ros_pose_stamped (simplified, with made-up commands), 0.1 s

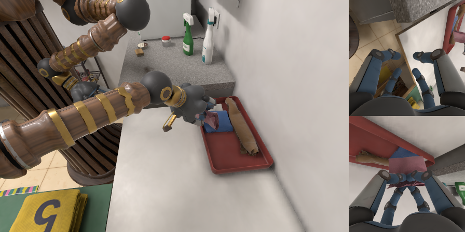R 771 3 970, 35 59 -73, -34 81 48, 7, tips 0 -15 175, 13 -3 174, -2 12 174, -12 2 173. L 339 -52 884, 66 6 -75, 47 75 47, 54, tips 0 37 179, 37 0 178, 0 -37 179, -37 0 178. Base. Camera 834 -444 1419, -26 62 -74, 94 33 -5
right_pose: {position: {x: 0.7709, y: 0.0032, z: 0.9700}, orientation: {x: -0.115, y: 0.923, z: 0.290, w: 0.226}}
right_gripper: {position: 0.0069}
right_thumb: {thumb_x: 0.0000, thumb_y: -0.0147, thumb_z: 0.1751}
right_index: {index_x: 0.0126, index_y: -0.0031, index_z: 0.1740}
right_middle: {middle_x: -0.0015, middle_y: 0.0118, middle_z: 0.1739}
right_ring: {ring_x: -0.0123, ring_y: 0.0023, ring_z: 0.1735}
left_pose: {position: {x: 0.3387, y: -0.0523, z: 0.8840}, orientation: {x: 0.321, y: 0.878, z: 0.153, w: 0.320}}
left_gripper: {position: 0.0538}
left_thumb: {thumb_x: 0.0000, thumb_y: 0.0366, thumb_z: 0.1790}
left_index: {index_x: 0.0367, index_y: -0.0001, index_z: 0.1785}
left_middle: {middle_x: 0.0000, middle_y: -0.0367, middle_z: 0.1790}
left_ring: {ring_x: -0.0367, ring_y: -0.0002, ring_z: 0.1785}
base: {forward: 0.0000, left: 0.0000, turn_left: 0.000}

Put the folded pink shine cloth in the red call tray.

right_pose: {position: {x: 0.7881, y: 0.0135, z: 0.9683}, orientation: {x: -0.161, y: 0.914, z: 0.304, w: 0.214}}
right_gripper: {position: 0.0000}
right_thumb: {thumb_x: 0.0000, thumb_y: -0.0030, thumb_z: 0.1677}
right_index: {index_x: -0.0052, index_y: 0.0000, index_z: 0.1626}
right_middle: {middle_x: 0.0005, middle_y: -0.0060, middle_z: 0.1627}
right_ring: {ring_x: 0.0053, ring_y: 0.0003, ring_z: 0.1625}
left_pose: {position: {x: 0.3385, y: -0.0525, z: 0.8832}, orientation: {x: 0.321, y: 0.879, z: 0.153, w: 0.319}}
left_gripper: {position: 0.0539}
left_thumb: {thumb_x: 0.0000, thumb_y: 0.0367, thumb_z: 0.1783}
left_index: {index_x: 0.0370, index_y: -0.0001, index_z: 0.1786}
left_middle: {middle_x: 0.0000, middle_y: -0.0371, middle_z: 0.1784}
left_ring: {ring_x: -0.0371, ring_y: -0.0002, ring_z: 0.1786}
base: {forward: 0.0001, left: 0.0000, turn_left: 0.000}
